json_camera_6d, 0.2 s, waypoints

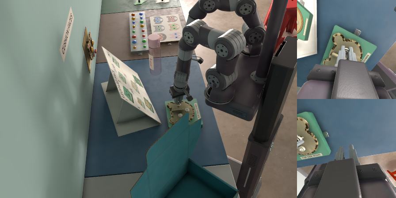R 207 -119 1715, 7 71 70, -3 -70 71, 20. L 161 9 1622, 0 57 82, 94 -28 19, 12. Base. Camera 1229, -6 -71 -70
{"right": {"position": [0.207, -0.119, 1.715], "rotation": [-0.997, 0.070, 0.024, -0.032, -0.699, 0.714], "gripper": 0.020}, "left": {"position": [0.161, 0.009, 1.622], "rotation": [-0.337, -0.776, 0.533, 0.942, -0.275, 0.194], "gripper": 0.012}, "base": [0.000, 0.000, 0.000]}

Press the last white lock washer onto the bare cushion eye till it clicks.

{"right": {"position": [0.207, -0.119, 1.715], "rotation": [-0.997, 0.070, 0.024, -0.032, -0.699, 0.714], "gripper": 0.020}, "left": {"position": [0.162, 0.012, 1.625], "rotation": [-0.337, -0.776, 0.533, 0.941, -0.276, 0.194], "gripper": 0.000}, "base": [0.000, 0.000, 0.000]}
